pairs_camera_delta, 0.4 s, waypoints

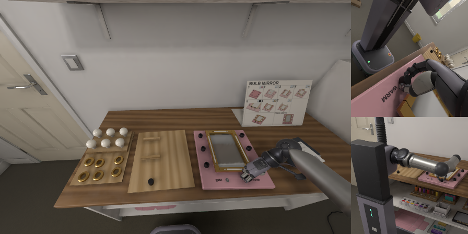R 324 272 519, 0 75 66, -96 17 -20, 20, tips 13 22 104, 20 55 105, 5 55 105, -8 34 52. Base. Head -3 43. Camera 600, 0 -73 -68

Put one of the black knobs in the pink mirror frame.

position x=-1 y=-8 z=-8 rotation rx=-0.1 ry=+0.0 rz=+0.1 grip=+12 thumb thumb_x=+0 thumb_y=-5 thumb_z=+0 index index_x=+0 index_y=+6 index_z=+0 middle middle_x=+0 middle_y=+8 middle_z=+0 ring ring_x=+0 ring_y=+0 ring_z=+1 | base forward=+0 left=+0 turn_left=+0.0
